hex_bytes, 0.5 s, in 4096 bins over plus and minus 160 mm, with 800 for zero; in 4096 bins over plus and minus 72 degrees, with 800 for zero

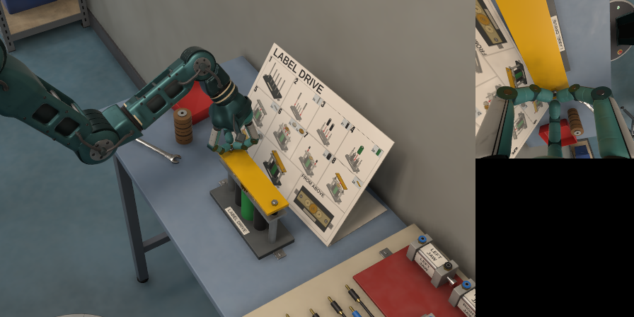R -10 1098 1046, 1 100 0, -96 0 28, 8, tips 0 -12 137, 11 6 136, -11 6 137. Base. Camera 1263, 0 74 68, 100 -1 0

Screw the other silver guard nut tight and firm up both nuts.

8067F77FD8018047FCF1C800800800800800800800800800800800800
